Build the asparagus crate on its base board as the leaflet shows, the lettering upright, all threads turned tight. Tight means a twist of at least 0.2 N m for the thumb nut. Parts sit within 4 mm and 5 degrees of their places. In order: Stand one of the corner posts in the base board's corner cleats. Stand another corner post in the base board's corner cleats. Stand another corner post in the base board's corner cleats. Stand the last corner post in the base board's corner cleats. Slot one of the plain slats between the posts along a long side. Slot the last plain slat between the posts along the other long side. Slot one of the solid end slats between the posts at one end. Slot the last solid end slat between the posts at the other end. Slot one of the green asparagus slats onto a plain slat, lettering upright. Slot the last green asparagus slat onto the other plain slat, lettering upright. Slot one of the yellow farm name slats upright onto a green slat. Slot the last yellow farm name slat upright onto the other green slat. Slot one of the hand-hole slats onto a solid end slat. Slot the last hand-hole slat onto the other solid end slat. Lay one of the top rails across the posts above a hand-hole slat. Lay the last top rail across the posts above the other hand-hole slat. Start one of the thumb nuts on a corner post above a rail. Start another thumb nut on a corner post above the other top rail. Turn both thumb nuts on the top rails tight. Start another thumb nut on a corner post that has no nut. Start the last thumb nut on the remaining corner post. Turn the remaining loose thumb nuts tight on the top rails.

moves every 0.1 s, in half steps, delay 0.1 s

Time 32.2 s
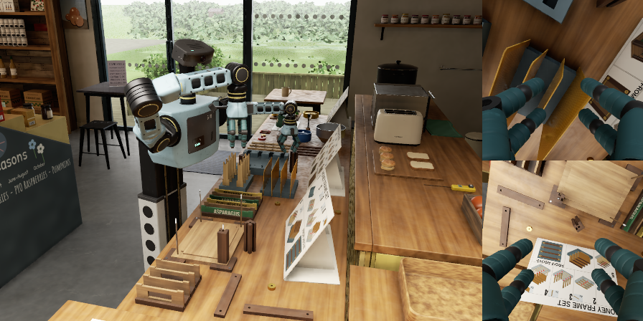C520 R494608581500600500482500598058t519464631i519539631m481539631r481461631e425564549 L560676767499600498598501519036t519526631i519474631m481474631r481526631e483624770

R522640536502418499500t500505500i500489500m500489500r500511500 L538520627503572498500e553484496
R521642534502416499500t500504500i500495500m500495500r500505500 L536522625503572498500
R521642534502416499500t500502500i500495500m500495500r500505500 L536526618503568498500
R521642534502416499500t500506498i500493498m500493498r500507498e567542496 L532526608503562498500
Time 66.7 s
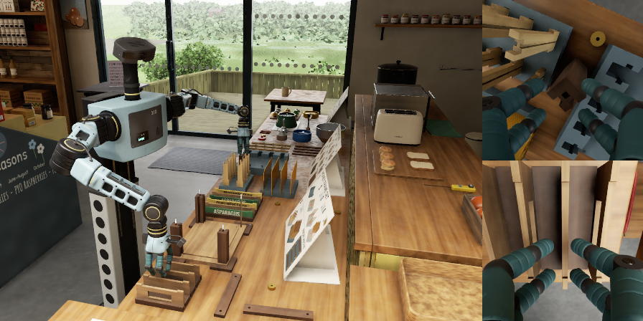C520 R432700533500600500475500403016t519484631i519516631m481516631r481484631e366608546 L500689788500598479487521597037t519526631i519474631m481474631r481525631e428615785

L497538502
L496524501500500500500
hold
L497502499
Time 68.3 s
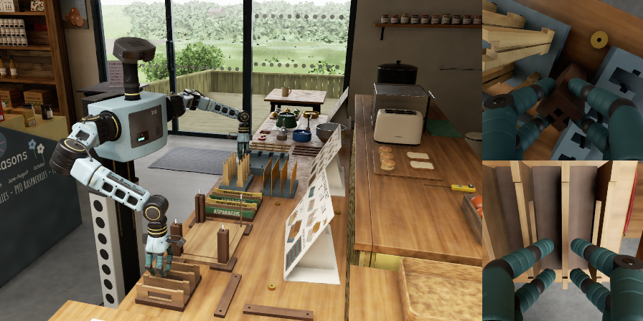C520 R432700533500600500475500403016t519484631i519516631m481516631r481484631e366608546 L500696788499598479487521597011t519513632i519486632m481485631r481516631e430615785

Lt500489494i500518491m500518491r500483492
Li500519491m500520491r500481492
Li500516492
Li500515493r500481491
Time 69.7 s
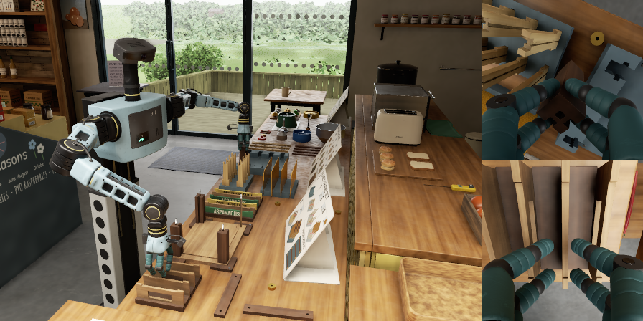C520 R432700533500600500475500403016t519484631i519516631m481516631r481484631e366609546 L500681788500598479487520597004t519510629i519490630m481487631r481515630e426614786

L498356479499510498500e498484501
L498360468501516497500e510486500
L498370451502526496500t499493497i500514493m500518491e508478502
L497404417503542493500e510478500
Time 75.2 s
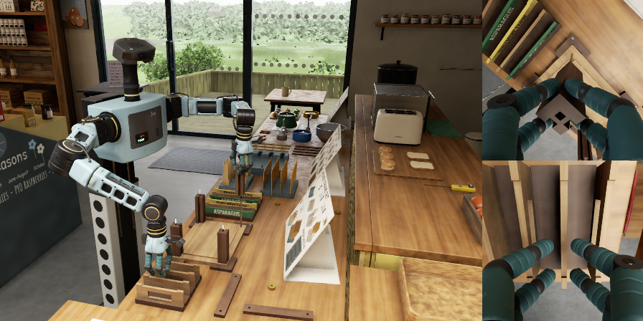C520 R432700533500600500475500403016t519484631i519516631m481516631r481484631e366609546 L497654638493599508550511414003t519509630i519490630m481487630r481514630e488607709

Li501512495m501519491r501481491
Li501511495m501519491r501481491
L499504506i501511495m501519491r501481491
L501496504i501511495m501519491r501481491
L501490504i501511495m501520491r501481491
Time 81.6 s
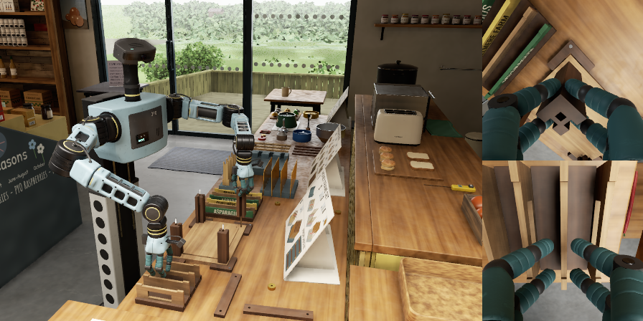C520 R432701533500600500475500403016t519484631i519516631m481516631r481484631e366609546 L499681639496599510550511414003t518510630i519491630m481487630r481514630e487617709

L498558504i502510495m501520490r501480490
L498542504i502510495m501520490r501480490
L498530504i502510496m501520491r501480491
L499516503i502510496m501520491r501480491
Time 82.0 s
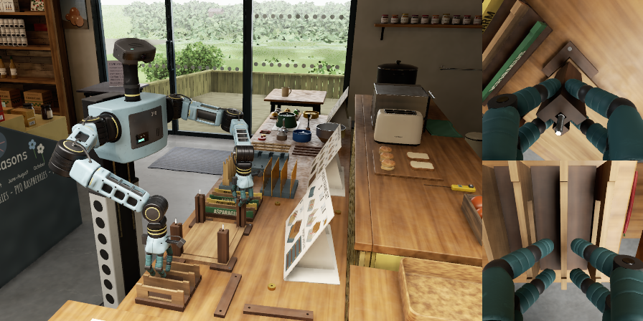C520 R432701533500600500475500403016t519484631i519516631m481516631r481484631e366609546 L498691639496599510550511414003t518510630i519491630m481487630r481514629e486622708

Li502510496m501520491r501480491
Li502510495m501520490r501480491
Li502510495m501520490r501480491
Li502510495m501520490r501480491
Lt500496498i501508496m501515493r501485493
Lt500499499i500503499m500505498r500495498
Lt500501500i500499500m500499500r500501500
Lt500503500i500497500m500497500r500503500
Lt500505500i500495500m500495500r500505500
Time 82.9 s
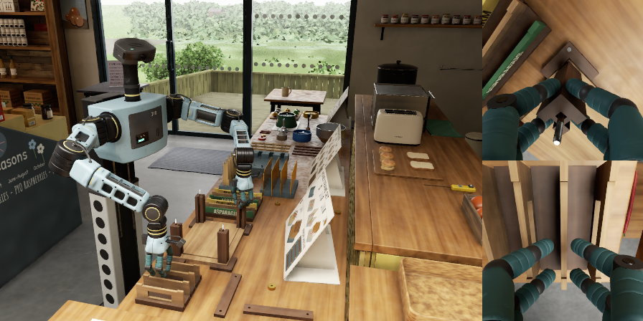C520 R432701533500600500475500403016t519484631i519516631m481516631r481484631e366609546 L499693639496599510550510414006t519511630i519489630m481485630r481516630e486623708

Lt500513500i500487500m500488500r500512500
Lt500514501i500485500m500487501r500514501
Lt500508501i500490501m500489501r500511501
L499496503i500496501m500498501r500501501
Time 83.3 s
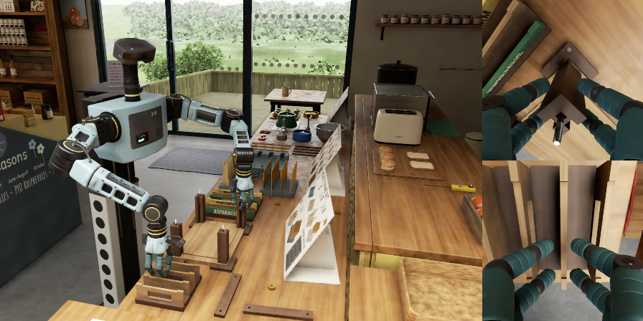C520 R432701533500600500475500403016t519484631i519516631m481516631r481484631e366609546 L499693639496599510550510414031t519524631i519477630m481475631r481527630e486623708

L499480503m500502500r500496500
L498458504i500501500m500504500r500495500
L497424507
L497400514498504501500t500495500i500505500m500505500r500495500
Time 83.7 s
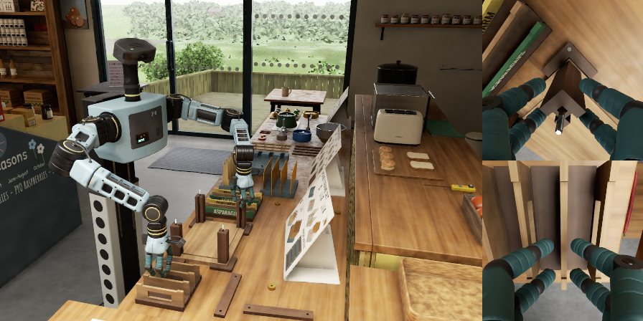C520 R432701533500600500475500403016t519484631i519516631m481516631r481484631e366609546 L499689639496599510550510414033t519524631i519475631m481475631r481525631e486622708

L491396540498514501500i500505500m500505500e510450547
L486412572497524502500t500495500i500505500m500505500r500496500
L481454604496534501500t500495500i500505500m500505500r500496500
L477496627494542502500i500504500m500505500r500496500
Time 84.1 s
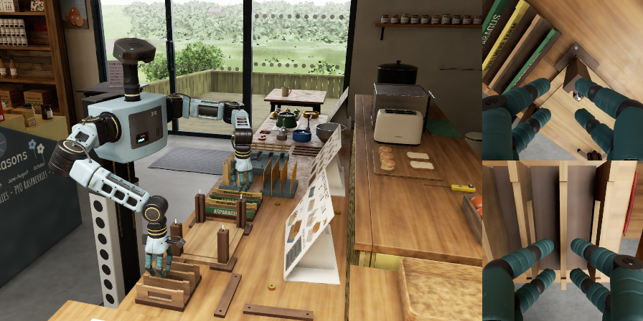C520 R432701533500600500475500403016t519484631i519516631m481516631r481484631e366609546 L497674646497600508543508410023t519519631i519480631m481480631r481521631e488615715

L475524638495546503500m500503500r500496500
L473538642495546503500i500503500m500502500r500498500
L473542642497546502500t500495498i500508497m500508497r500493498
L470544641496548501500t499500500i500501500m500501500r500499500
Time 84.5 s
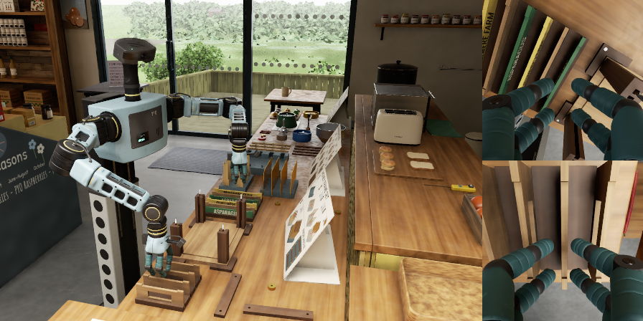C520 R432701533500600500475500403016t519484631i519516631m481516631r481484631e366609546 L494677667498600505520505402016t519516631i519484631m481484631r481517631e485614737

L471542643496548501500t500501500i500499500m500499500
L472544640496548501500
L473554634496544501500m500498501r500501501
L475568621496540501500
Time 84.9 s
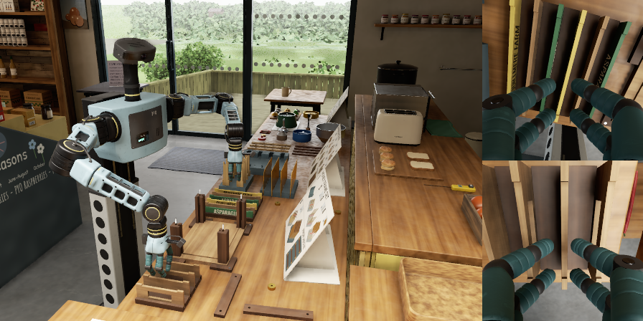C520 R432701533500600500475500403016t519484631i519516631m481516631r481484631e366609546 L490684690500600502493502400015t519516631i519485631m481485631r481516630e474614759

L481588593497532499500
L487602562499522498500
L492594534500512500500
L495574518
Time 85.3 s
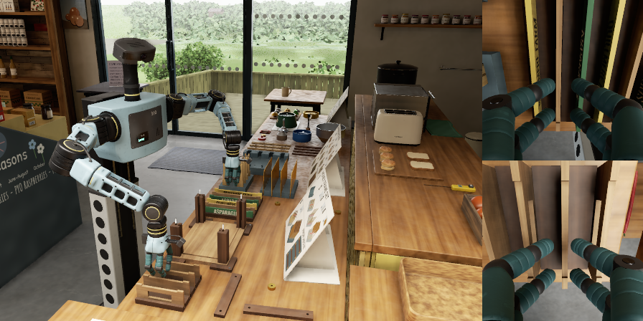C520 R432700533500600500475500403016t519484631i519516631m481516631r481484631e366609546 L487698704500600500476500403016t519516631i519485631m481484631r481516631e463614770

L496544508
hold
hold
hold
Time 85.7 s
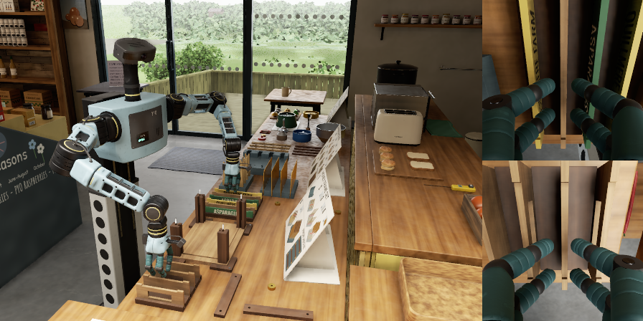C520 R432701533500600500475500403016t519484631i519516631m481516631r481484631e366609546 L487706705500600500475500403016t519516631i519485631m481484631r481516631e464616769

hold
L500500500
L498506501
L497514499
L494524499
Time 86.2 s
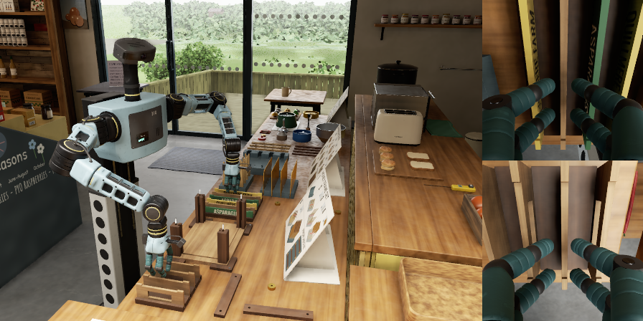C520 R432701533500600500475500403016t519484631i519516631m481516631r481484631e366609546 L487707705500600500475500403016t519516631i519485631m481484631r481516631e464616769

L497532499
L497534499
L498532501
L498524501
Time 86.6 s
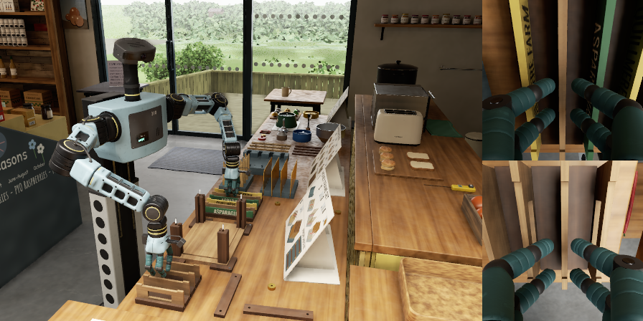C520 R432701533500600500475500403016t519484631i519516631m481516631r481484631e366609546 L487712705499600500475500403016t519516631i519485631m481484631r481516631e465618768

L498514501
hold
hold
Lt500496500i500504500m500505500r500495500
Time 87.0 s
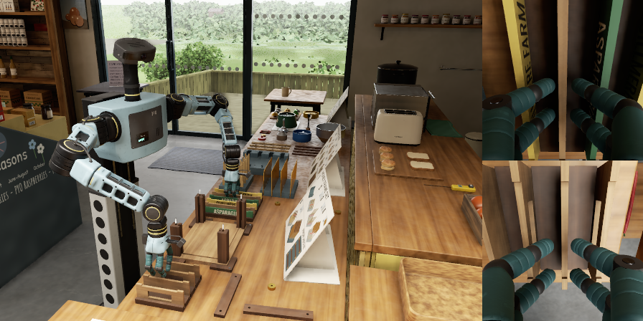C520 R432701533500600500475500403016t519484631i519516631m481516631r481484631e366609546 L487714705500600500475500403016t519516631i519485631m481484631r481516631e466619767

hold
Lt500496500m500505500r500495500
Lt500496500i500504500m500505500r500495500
Lt500496500i500504500m500505500r500495500
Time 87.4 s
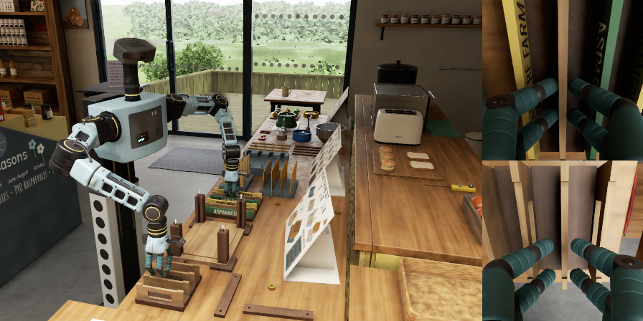C520 R432701533500600500475500403016t519484631i519516631m481516631r481484631e366609546 L487714705500600500475500403008t519512631i519488631m481489631r481512631e466619767

Lt500496501m500501500r500499500
Lt500497499i500506498m500508497r500493497
Lt500488494i500519490m500521489r500479489
Lt500480488i500530481m500533479r500468480
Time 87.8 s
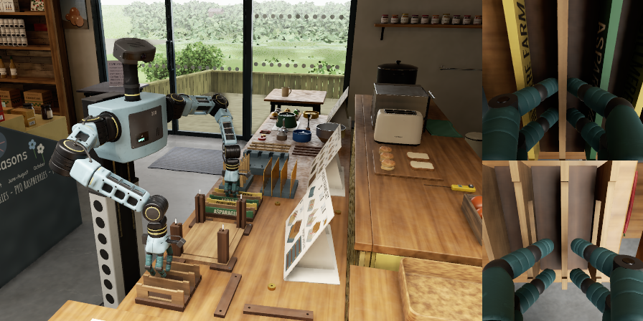C520 R432701533500600500475500403016t519484631i519516631m481516631r481484631e366609546 L487714705500600500475500403004t519510631i519489631m481490632r481510631e466619767

Lt500479487i500533478m500534476r500466477
Li500532478
hold
hold
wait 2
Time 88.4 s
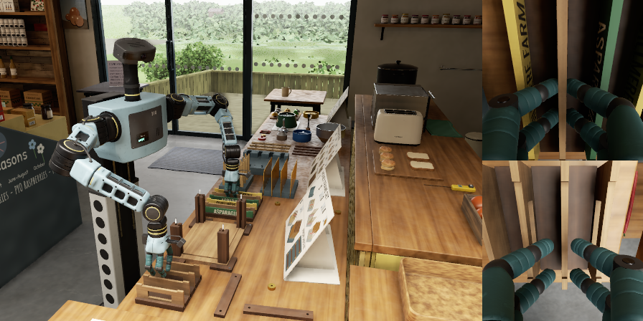C520 R432701533500600500475500403016t519484631i519516631m481516631r481484631e366609546 L487714705500600500475500403001t519508630i519491630m481491631r481509631e466619767

hold
L499500498
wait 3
L498480501
L497456499
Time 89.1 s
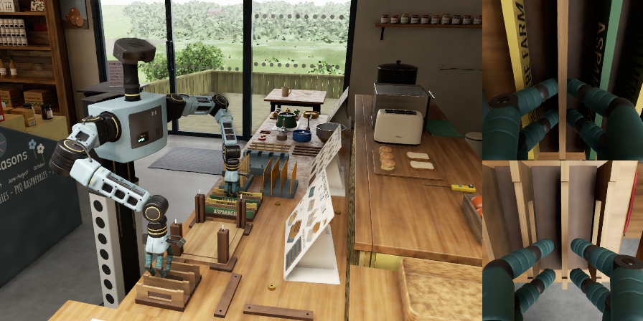C520 R432701533500600500475500403016t519484631i519516631m481516631r481484631e366609546 L487714705500600500475500403001t519509630i519491630m481491631r481509631e466619767

L498422497
L498394489499504498500
L500378471500514500500
L501376451500526500500
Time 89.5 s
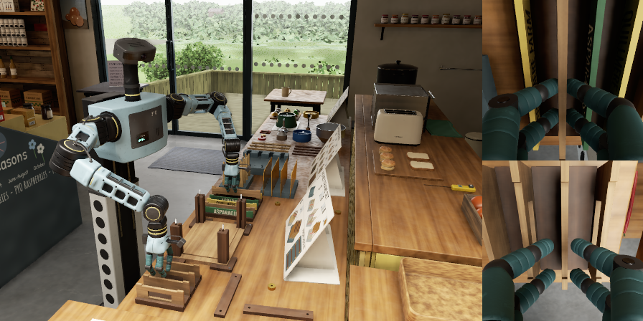C520 R432701533500600500475500403016t519484631i519516631m481516631r481484631e366609546 L487704704500600500474500403001t519509630i519491630m481491631r481509631e464616770

L502390421501540502500e543492464
L503408397500550500500e566496436
L505422378498558501500e580494412
L504428374498562501500e580492400
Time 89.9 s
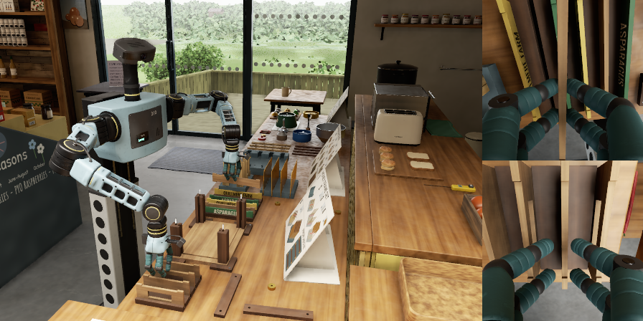C520 R432700533500600500475500403016t519484631i519516631m481516631r481484631e366609546 L487686693500600500457500410001t519508630i519491630m481491631r481509631e468614766

L505430371498564501500e575494389
L502430371499564498500e567488385
L502430371497564499500e557488377
L502430371497564499500e547484377
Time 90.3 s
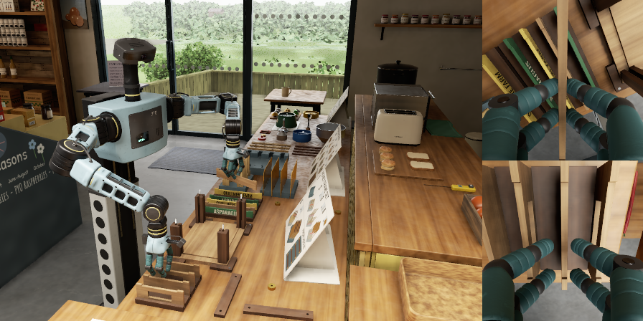C520 R432701533500600500475500403016t519484631i519516631m481516631r481484631e366609546 L488674672499600499428499430001t519508630i519491630m481491631r481509631e481613749

L503430370497562499500e537478376
L503432370497562499500
L503430370496562498500
L503432372496564498500t500481489
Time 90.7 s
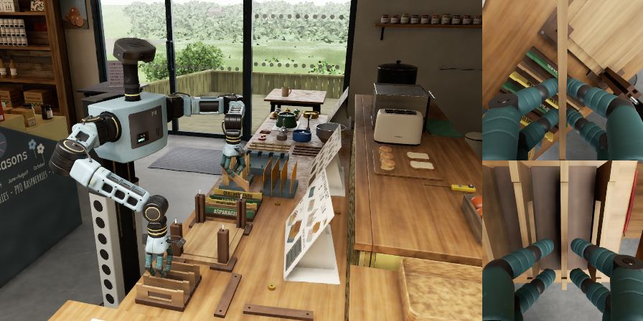C520 R432701533500600500475500403016t519484631i519516631m481516631r481484631e366609546 L489663651499600499408499460001t519508630i519491630m481491631r481509631e487609728

L503432372496564498500
L504436374496564498500
L504460377496560498500
L505492386496556498500
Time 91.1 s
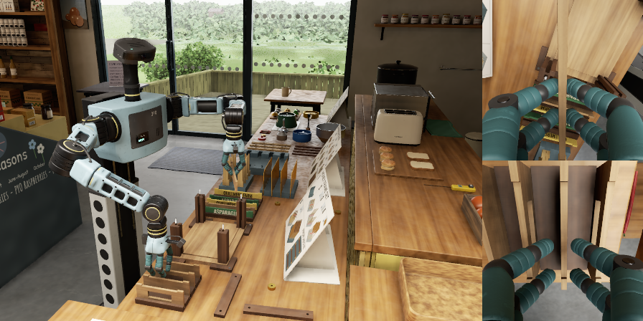C520 R432701533500600500475500403016t519484631i519516631m481516631r481484631e366609546 L490652629498600499400498495001t519509630i519491630m481491631r481509631e487605707

L504546413496542498500
L503594445496530498500
L503624472
L502630489496508498500
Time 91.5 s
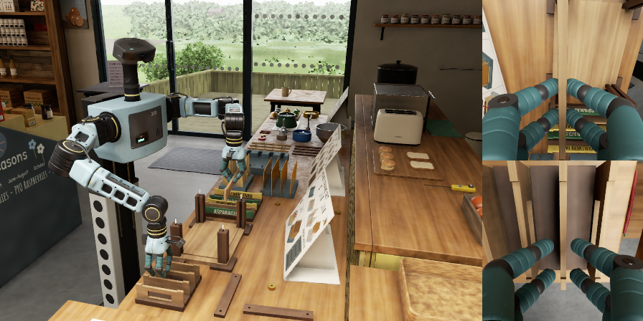C520 R432701533500600500475500403016t519484631i519516631m481516631r481484631e366609546 L490656613498600498402498522001t519509630i519491630m481491631r481509631e483606691

L501610497
L501582502
L501550504499500498500
hold
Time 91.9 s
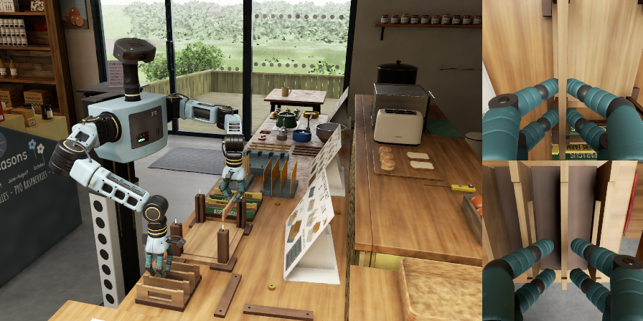C520 R432701533500600500476500403016t519484631i519516631m481516631r481484631e366609546 L490675611498600498403499525001t519509630i519491630m481491631r481509631e481614689

hold
hold
hold
hold
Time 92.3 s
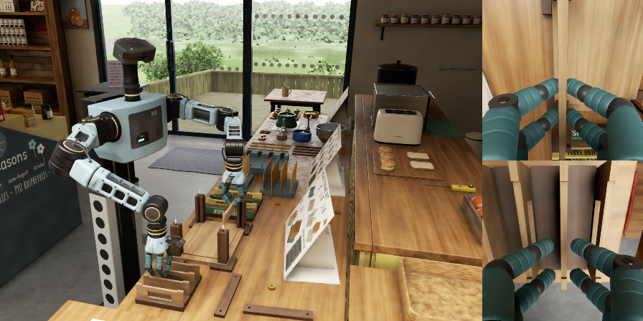C520 R432701533500600500475500403016t519484631i519516631m481516631r481484631e366609546 L490678611499600497403499525001t519509630i519491630m481491631r481509631e481616689

hold
hold
L499498506
hold
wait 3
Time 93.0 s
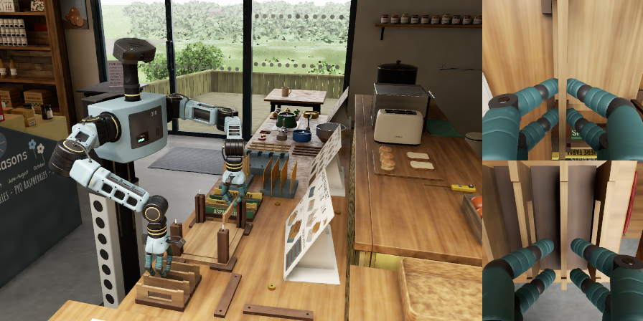C520 R432701533500600500475500403016t519484631i519516631m481516631r481484631e366609546 L491678611499600497403500525001t519509630i519491630m481491631r481509631e482616689

L499502503499500498500
L499504503501500497500
L501506504
L499504503501500497500
L499506503
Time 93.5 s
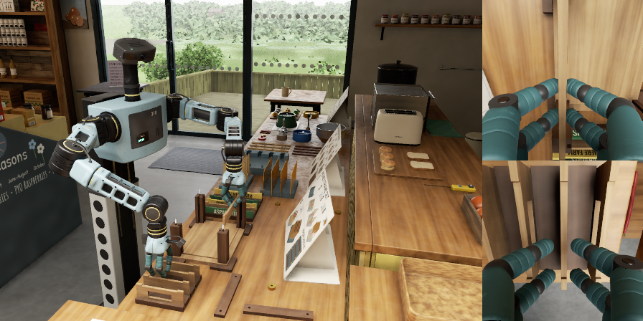C520 R432701533500600500475500403016t519484631i519516631m481516631r481484631e366609546 L491679611500600498403501525001t519509630i519491630m481491631r481509631e481616689

L499506503
L499508503
L499508506
L499506506
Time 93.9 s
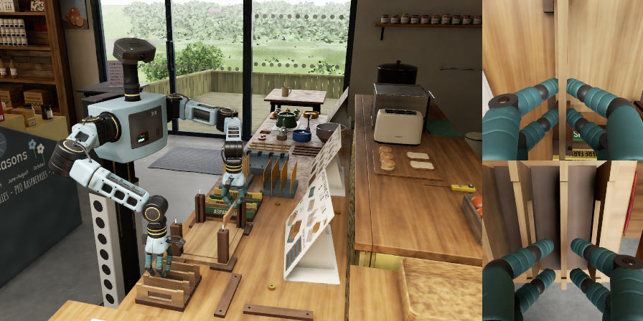C520 R432701533500600500475500403016t519484631i519516631m481516631r481484631e366609546 L491680611501600498403501525001t519509630i519491630m481491631r481509631e481616689

L500506507502500499500
L499506506
L498506504503500498500
L498510501t500482490m500534476
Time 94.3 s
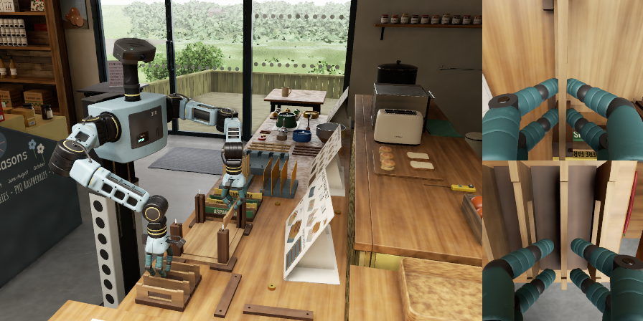C520 R432701533500600500475500403016t519484631i519516631m481516631r481484631e366609546 L491681612501600498403501525001t519509630i519491630m481491631r481509631e481617689

L498514501504500499500
L498514501
hold
hold
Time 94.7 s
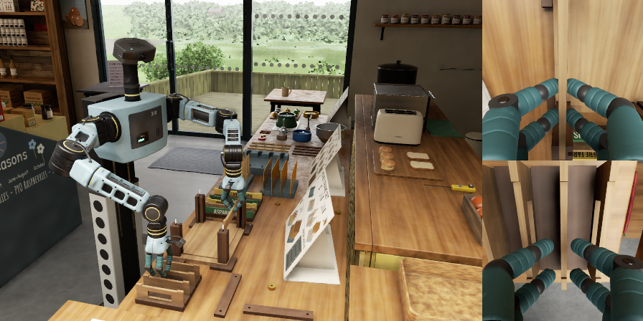C520 R432701533500600500475500403016t519484631i519516631m481516631r481484631e366609546 L491683612501600501403501525001t519509630i519491630m481491631r481509631e480618687

hold
hold
L499514503
L499534503
L499562503
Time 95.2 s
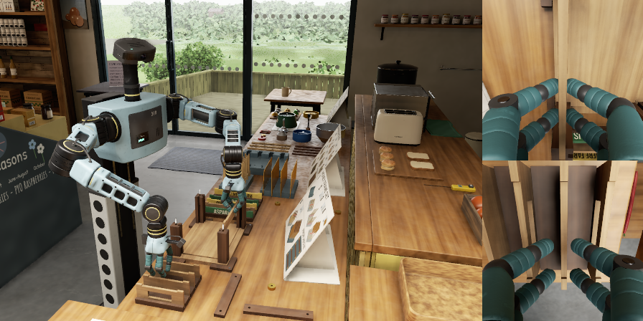C520 R432701533500600500475500403016t519484631i519516631m481516631r481484631e366609546 L491685611501600501403501525001t519509630i519491630m481491631r481509631e480618687

L499580503
L498594504
L498596504
L498588504
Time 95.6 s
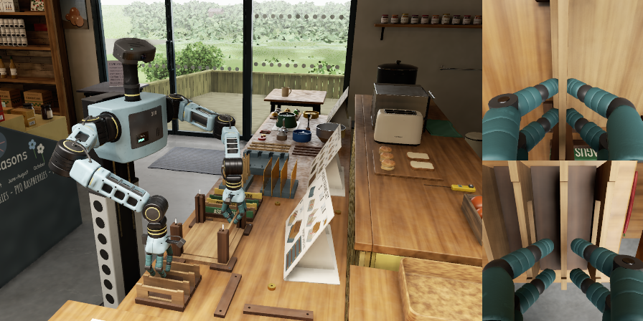C520 R432701533500600500475500403016t519484631i519516631m481516631r481484631e366609546 L491698611501600501403501525001t519509630i519491630m481491631r481509631e478624685

L498576504
L499556503
L499540503
L499522503
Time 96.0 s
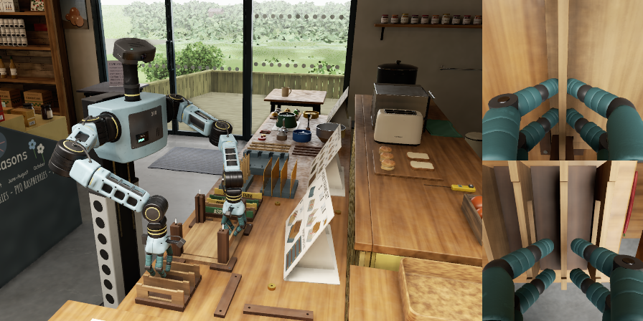C520 R432701533500600500475500403016t519484631i519516631m481516631r481484631e366609546 L491710612501600501403501525001t519509630i519491630m481491631r481509631e475630682

hold
hold
hold
Lt500486493i500525485m500527483r500474484
Lt500495498i500509496m500510496r500490496
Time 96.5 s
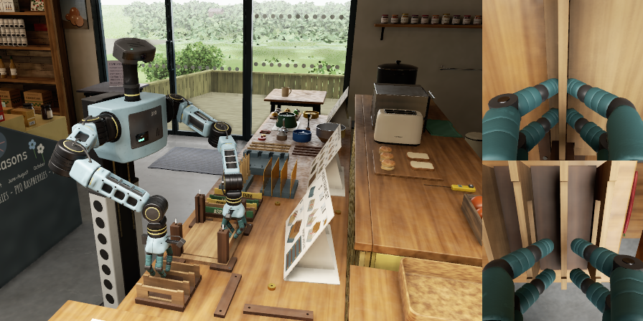C520 R432701533500600500475500403016t519484631i519516631m481516631r481484631e366609546 L491712612502600501403501525003t519510630i519491630m481491631r481510631e474631682

Lt500501500i500499500m500499500r500501500
Lt500503500i500497500m500497500r500503500
Lt500504500i500496500m500496500r500504500
hold
Lt500501500
Lt500501500i500498500m500497500r500503500
L499494503t500502501
